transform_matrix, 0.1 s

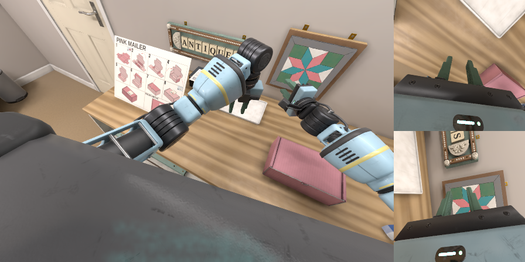R 712 -160 191, 92 37 -14, 12 5 99, 34. L 558 6 157, -1 0 -100, 21 -98 -1, 34. Base. Head 18 54. Camera 127 27 576, 56 18 -81, 31 -95 0
right matrix: -0.378 0.124 0.917 0.712 0.926 0.053 0.375 -0.160 -0.002 0.991 -0.135 0.191; gripper: 0.034
left matrix: 0.978 0.210 -0.011 0.558 0.210 -0.978 0.004 0.006 -0.009 -0.006 -1.000 0.157; gripper: 0.034
base: 0.000 0.000 0.000
head: 0.317 0.946

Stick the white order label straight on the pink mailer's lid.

right matrix: -0.379 0.123 0.917 0.711 0.926 0.051 0.375 -0.163 0.000 0.991 -0.133 0.191
left matrix: 0.978 0.209 -0.009 0.557 0.209 -0.978 0.009 0.003 -0.007 -0.011 -1.000 0.157
base: 0.000 0.006 0.023
head: 0.316 0.945
